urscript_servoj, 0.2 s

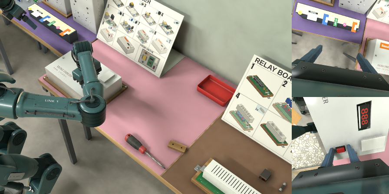R joints 80 54 -85 113 -97 90 -32, 419 -227 89, 0 -1 -100, 100 0 0, 41. L joints 76 58 -67 126 -112 92 64, 447 219 183, 43 -1 -90, 0 -100 1, 110. Torso joints 320. Base. Camera -177 -1083 1214, 48 44 -76, 67 -74 0
servoj([1.3925, 0.9472, -1.4781, 1.9700, -1.6967, 1.5714, -0.5499]) # right
rq_move(160) # right
servoj([1.3328, 1.0114, -1.1660, 2.2075, -1.9541, 1.6131, 1.1202]) # left
rq_move(0) # left
set_torso([0.320])
set_base([0.000, 0.000, 0.0000])

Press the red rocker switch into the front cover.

servoj([1.3951, 0.9471, -1.4765, 1.9704, -1.6940, 1.5751, -0.5489]) # right
set_base([0.000, 0.000, -0.0001])
